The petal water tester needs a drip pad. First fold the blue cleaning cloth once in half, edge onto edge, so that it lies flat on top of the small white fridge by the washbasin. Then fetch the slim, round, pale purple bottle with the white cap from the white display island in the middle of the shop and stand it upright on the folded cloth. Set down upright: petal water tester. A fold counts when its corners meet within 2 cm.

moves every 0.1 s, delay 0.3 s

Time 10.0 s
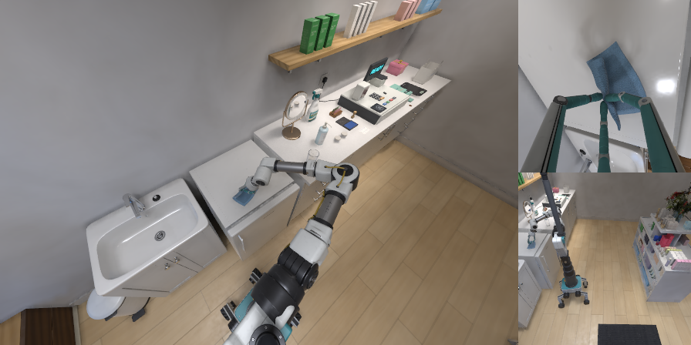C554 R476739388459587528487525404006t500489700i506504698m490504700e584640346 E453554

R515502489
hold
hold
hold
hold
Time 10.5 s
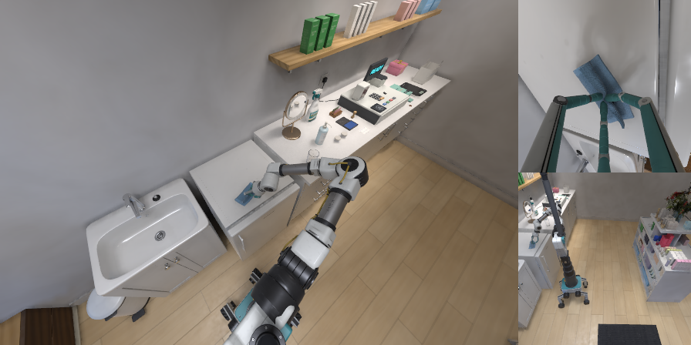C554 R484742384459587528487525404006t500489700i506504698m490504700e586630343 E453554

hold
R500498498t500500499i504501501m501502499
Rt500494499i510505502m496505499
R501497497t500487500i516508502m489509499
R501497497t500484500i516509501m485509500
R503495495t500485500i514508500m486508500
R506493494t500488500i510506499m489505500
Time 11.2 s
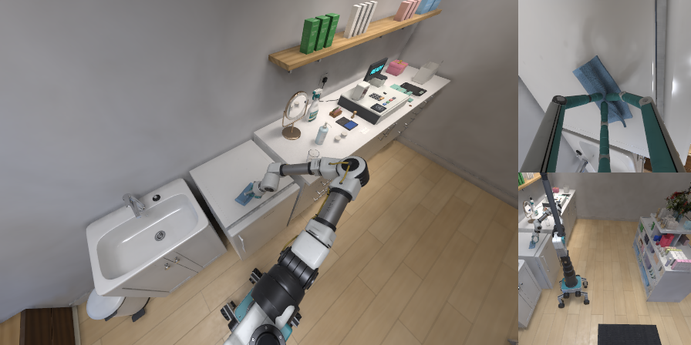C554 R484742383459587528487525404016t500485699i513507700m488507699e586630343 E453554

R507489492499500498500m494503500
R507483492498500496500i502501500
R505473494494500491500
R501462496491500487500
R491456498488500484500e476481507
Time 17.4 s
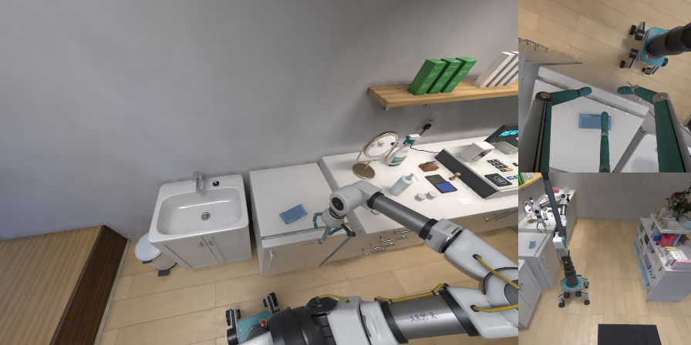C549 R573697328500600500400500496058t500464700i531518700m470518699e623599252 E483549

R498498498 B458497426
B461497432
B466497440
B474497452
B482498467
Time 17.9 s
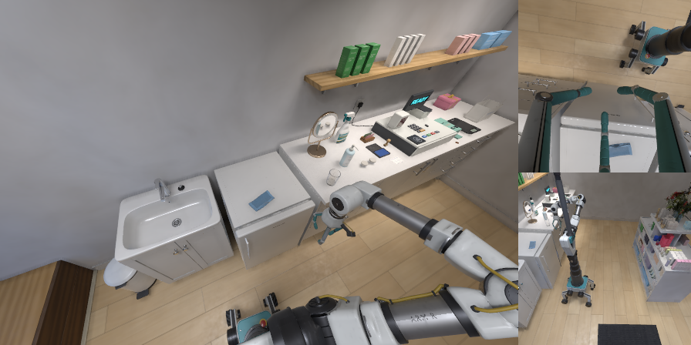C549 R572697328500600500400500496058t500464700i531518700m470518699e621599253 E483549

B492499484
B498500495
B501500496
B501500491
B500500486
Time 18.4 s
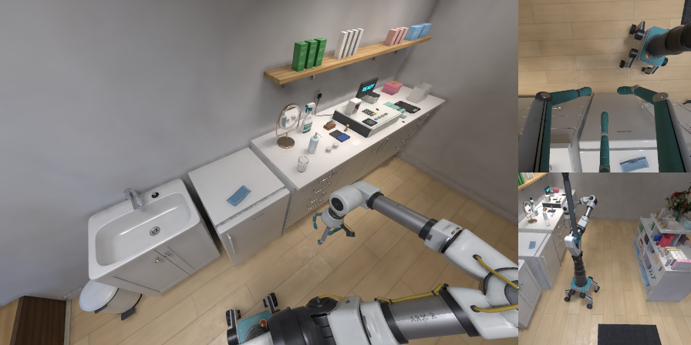C549 R571697328500600501400500496058t500464700i531518700m470518699e620599258 E483549

B500499481
B500499476
B500500472
B499500468
B499500463
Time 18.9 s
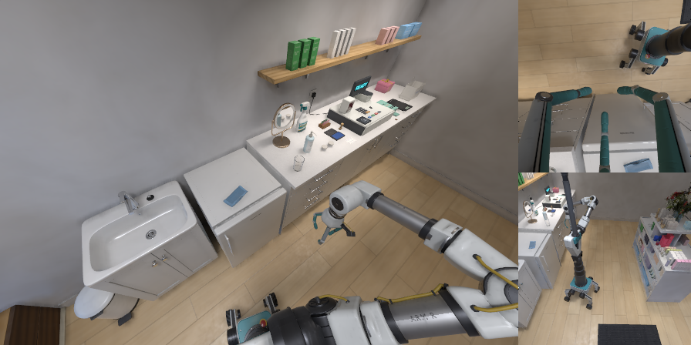C549 R572697328500600500400500496058t500464700i531518700m470518699e621599256 E483549

B500500458
B500500455
B499500451
B499500447
B499500443
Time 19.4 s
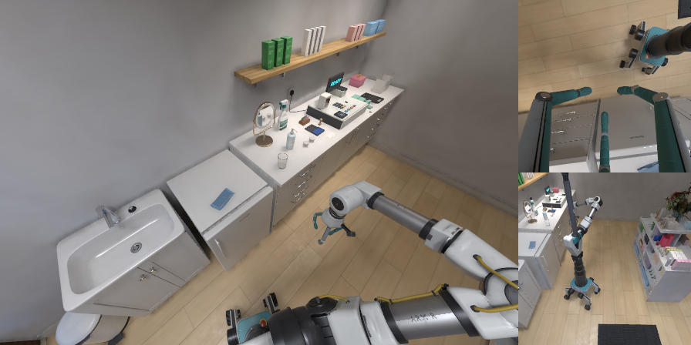C549 R572697328500600500400500496058t500464700i531518700m470518699e621599255 E483549

B500499439
B499499436
B499500433
B499500430
B500500426
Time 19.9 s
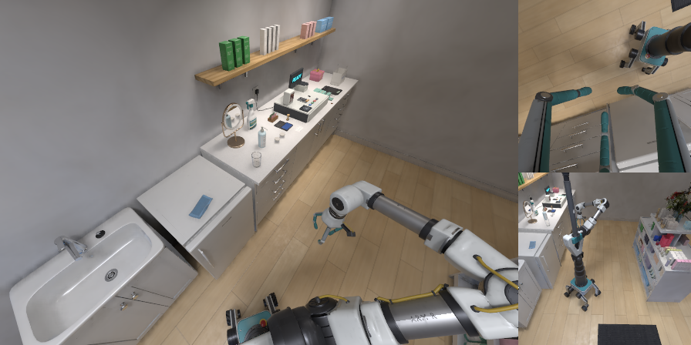C549 R572697328500600500400500496058t500464700i531518700m470518699e622599254 E483549

B499500424
B499500421
B499499419
B499499417
B499499415
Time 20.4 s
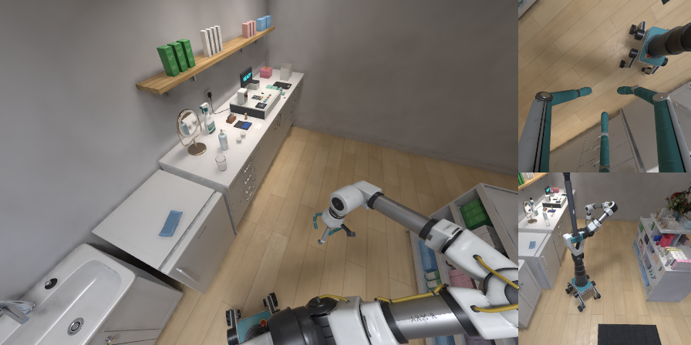C549 R572697328500600500400500496058t500464700i531518700m470518699e621599257 E483549

B499500413
B499500412
B499500411
B499500409
B499500408
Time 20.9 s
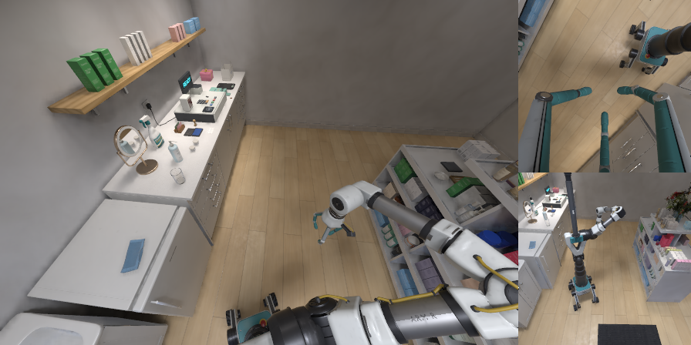C549 R572697328500600500400500496058t500464700i531518700m470518699e621599253 E483549

B499499408
B499499408
B499499407
B499500407
B499500408
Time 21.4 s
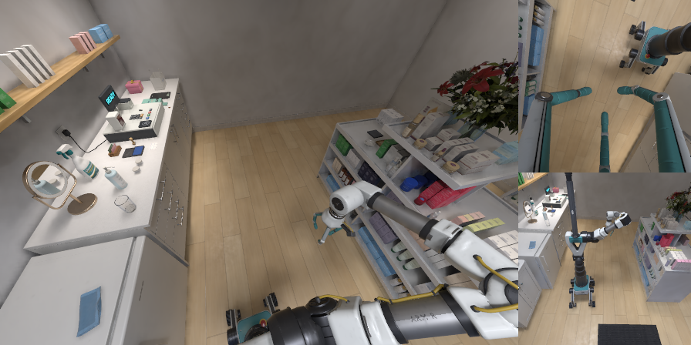C549 R572697328500600500400500496058t500464700i531518700m470518699e622599253 E483549

B499500409
B499500409
B499500410
B499499412
B499499413
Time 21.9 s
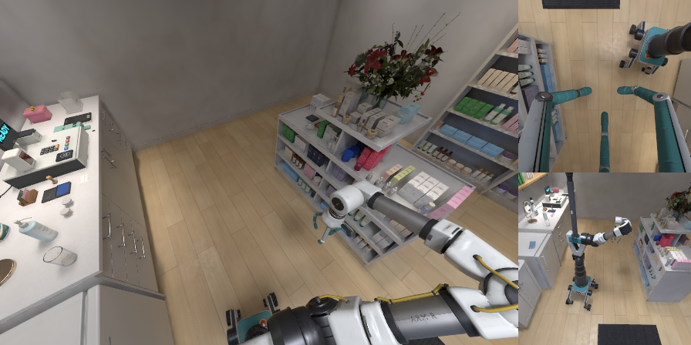C549 R572697328500600500400500496058t500464700i531518700m470518699e622599253 E483549

B499499415
B499500417
B499500419
B499500421
B499500424
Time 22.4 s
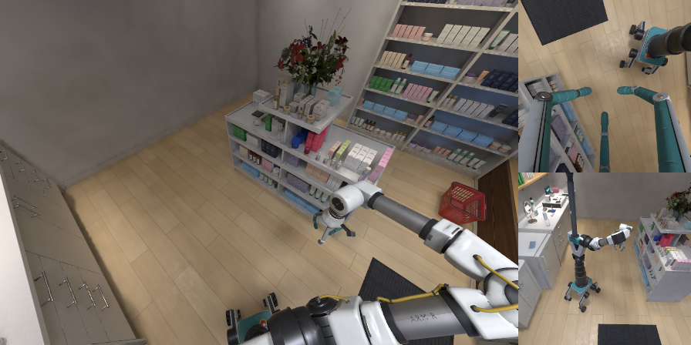C549 R572697328500600500400500496058t500464700i531518700m470518699e621599257 E483549

B500500426
B500500429
B499499433
B499499436
B499499439
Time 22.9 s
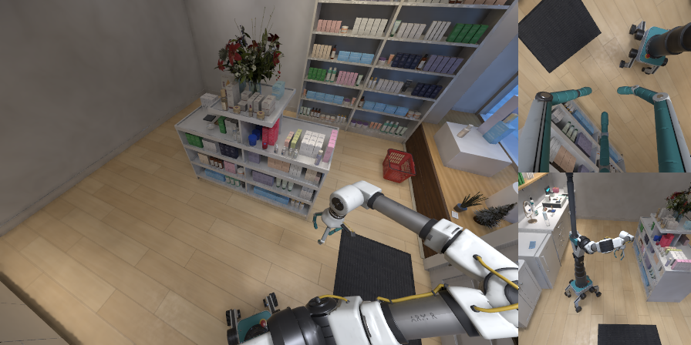C549 R572697328500600500400500496058t500464700i531518700m470518699e621599254 E483549

B500500443
B499500447
B500500451
B499500454
B500500458
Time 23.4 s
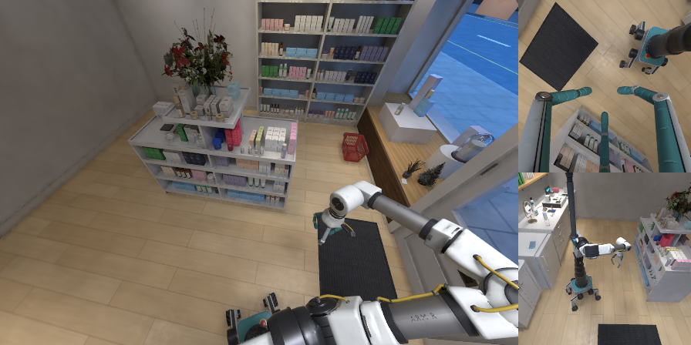C549 R572697328500600500400500496058t500464700i531518700m470518699e621599255 E483549

B499500463
B500500468
B500500472
B500500476
B500500480
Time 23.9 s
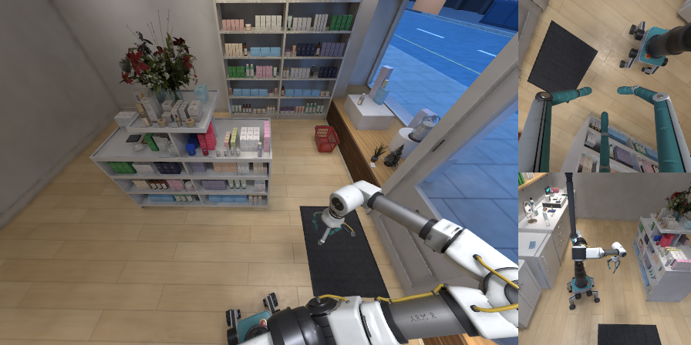C549 R572697328500600500400500496058t500464700i531518700m470518699e621599256 E483549

B500500485
B500500490
B499500495
hold
hold
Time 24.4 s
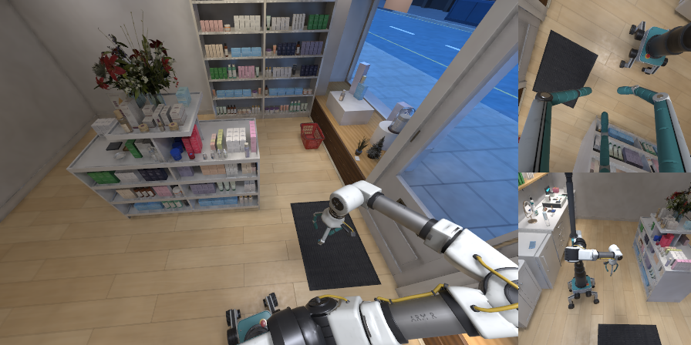C549 R572697328500600500400500496058t500464700i531518700m470518699e621599257 E483549

hold
hold
B505498505
B514493515
B525488527
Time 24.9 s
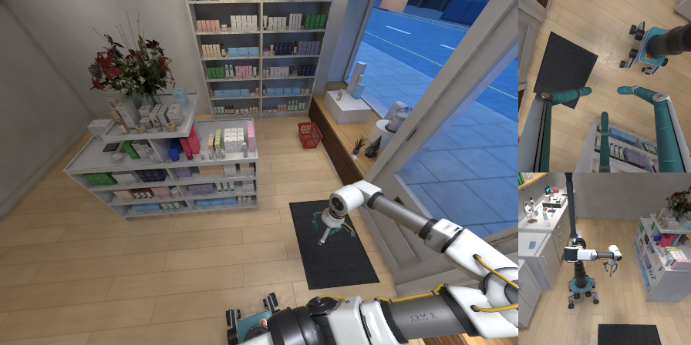C549 R572697328500600500400500496058t500464700i531518700m470518699e621599257 E483549

B535484537
B544480547
B551477555
B557475561
B562474566
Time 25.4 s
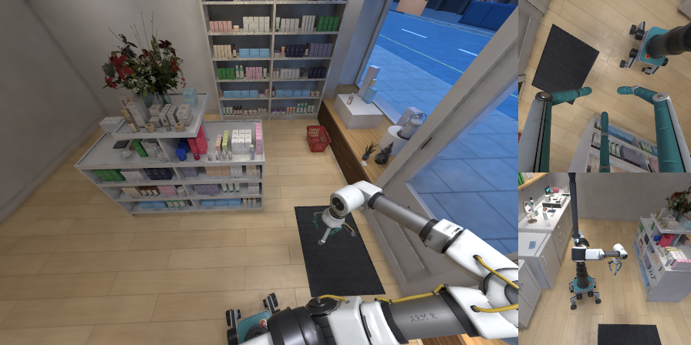C549 R573697329500600500400500496058t500464700i531518700m470518699e622599263 E483549

B565473569
B566473570
B564474569
B561475566
B556476561
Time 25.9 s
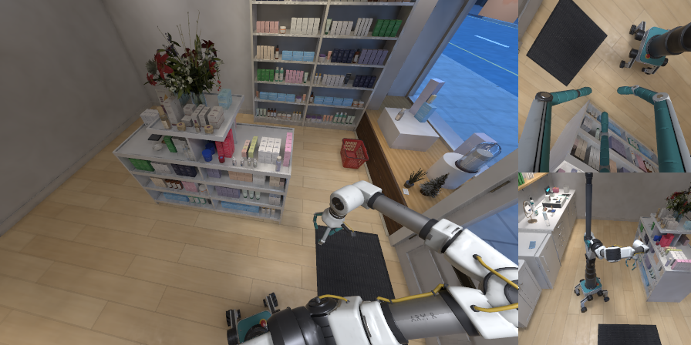C549 R572697328500600500400500496058t500464700i531518700m470518699e620599264 E483549

B550478554
B542481545
B533485536
B523489525
B512494514
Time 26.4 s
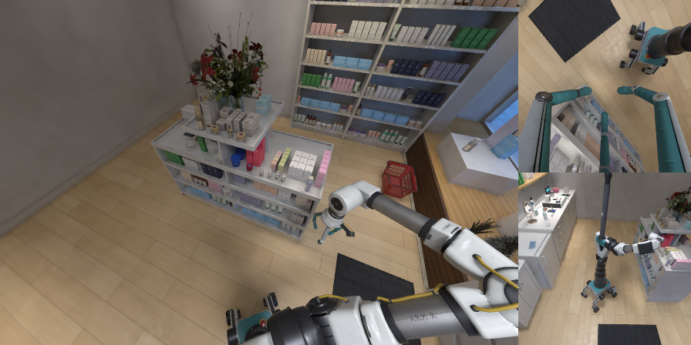C549 R571697327500600500400500496058t500464700i531518700m470518699e619598260 E483549

hold
hold
hold
hold
hold
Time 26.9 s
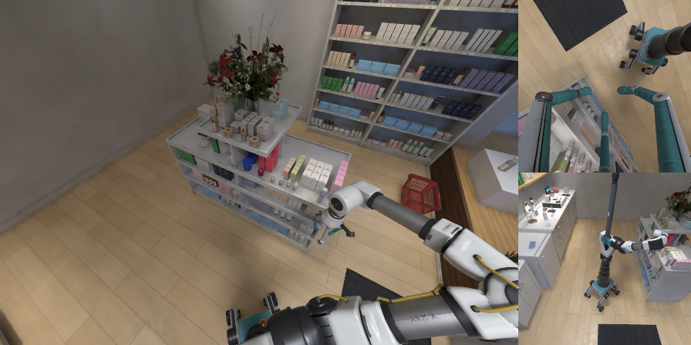C549 R571697327500600500400500496058t500464700i531518700m470518699e619598256 E483549

hold
hold
hold
hold
R503499509500501500500
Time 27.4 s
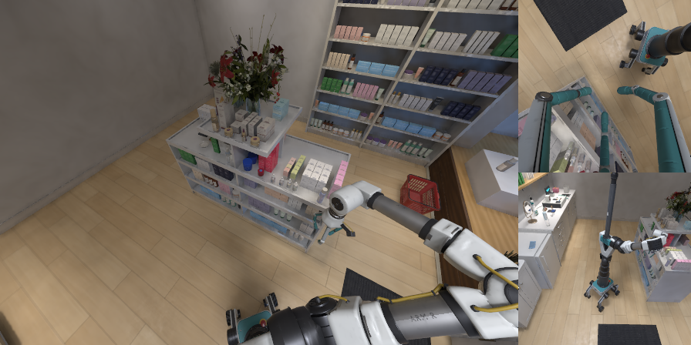C549 R572697328500600500400500496058t500464700i531518700m470518699e621599257 E483549

R508500521500502500500
R513501536500503500500
R517502545500504500500
R520502553500505500500
R522501558501506500500
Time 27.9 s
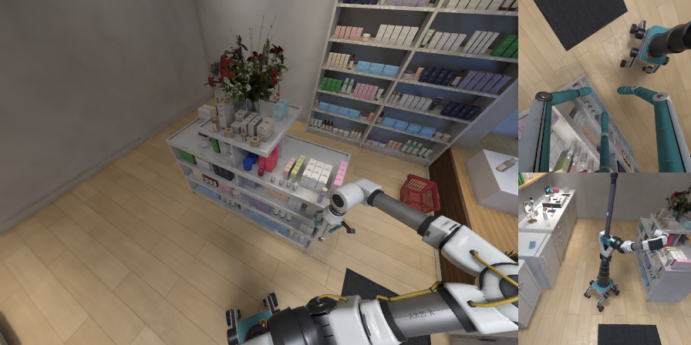C549 R575698334500600500400500498058t500464700i531518700m470518699e621599262 E483549

R523502561501506500500
R523502562501505499500
R523502562501505499500
R523501562501506500500
R523502561501506500500
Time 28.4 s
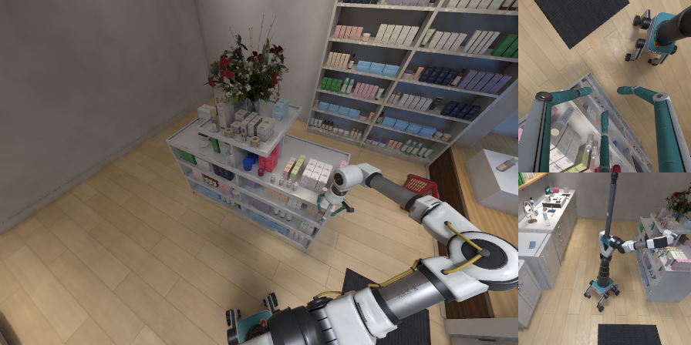C549 R583699358500600499400500505058t500464700i531518700m470518699e618602279 E483549

R523502559501506500500
R522503556501505499500
R520503553502505499500
R518503548502504500500
R516502543502504500500
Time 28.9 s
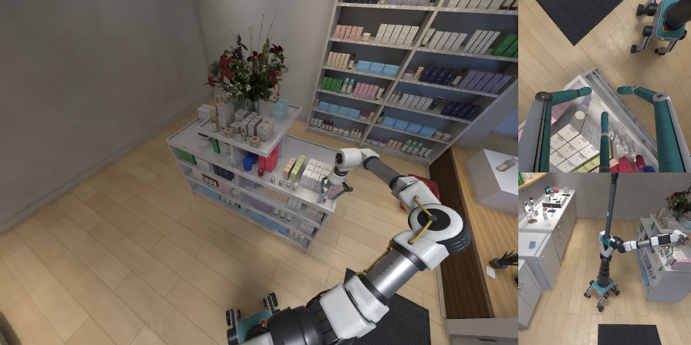C549 R593700384500600499401500514058t500464700i531518700m470518699e610607298 E483549

R514502536501503500500
R511501529501503499500
R506500517
R502499507
R500499500501500500500
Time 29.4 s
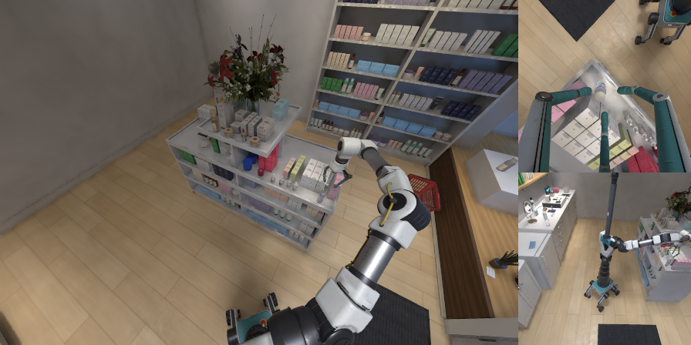C549 R600702403500600499402500519058t500464700i531518700m470518699e601615313 E483549

R499498498
hold
hold
hold
hold
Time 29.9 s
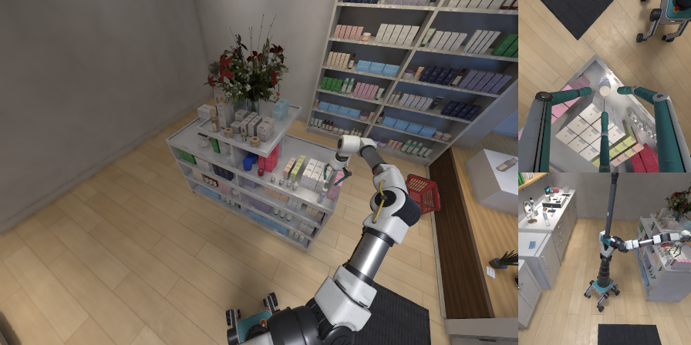C549 R601702405500600500402500520058t500464700i531518700m470518699e600616314 E483549

hold
R500498497
hold
hold
R499498498
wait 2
R499505499
R499513500
R499523500
R499528501
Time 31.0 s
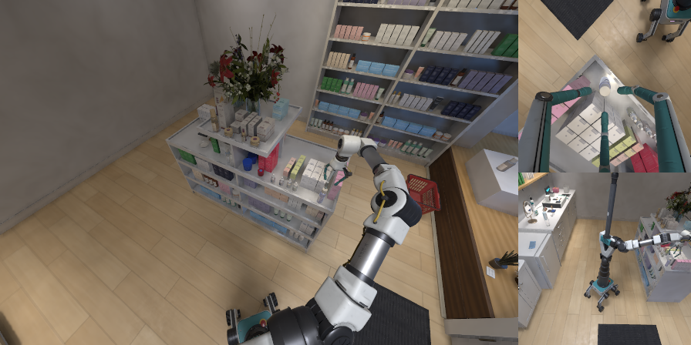C549 R601702405500600500402500520058t500464700i531518700m470518699e600616314 E483549

R499532501
R499532500
R499531499
R499528499
R499527498
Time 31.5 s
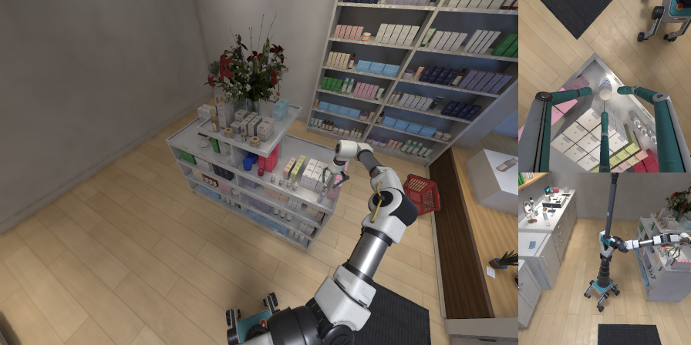C549 R601713406500600500402500520058t500464700i531518700m470518699e601620317 E483549

R499526499
R500525498
R500522498
R500518498
R499514498
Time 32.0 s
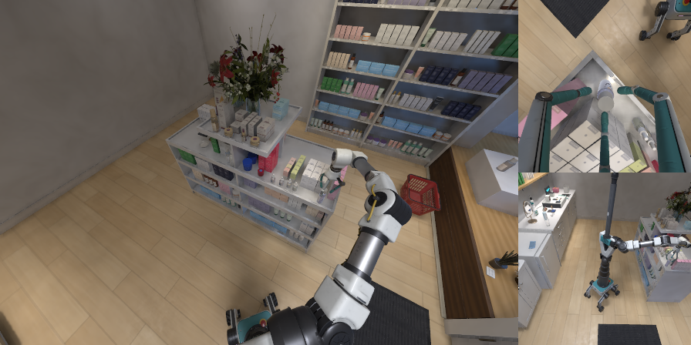C549 R601725406500600500402500520058t500464700i531518700m470518699e601625319 E483549

R499509498
hold
hold
hold
Rt500503500i497499500m502499500
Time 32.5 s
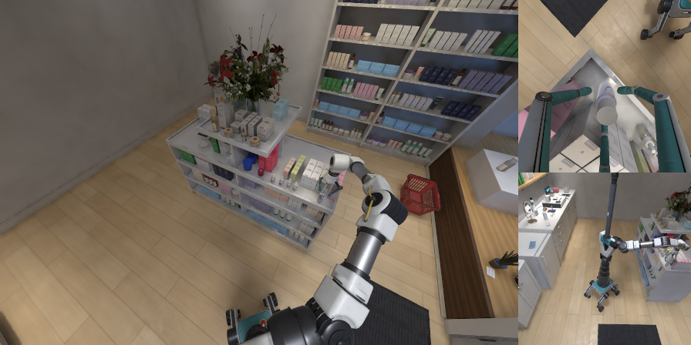C549 R601733406500600500402500520058t500464700i531518700m470518699e601628320 E483549

Rt500508500i492496500m507496500
Rt500512500i489494500m510494500
Rt500512500i489494500m510494500
Rt500503499i496498499m503498499
R499498498t500505498i490494496m509495497
Rt500512495i482489492m518490493
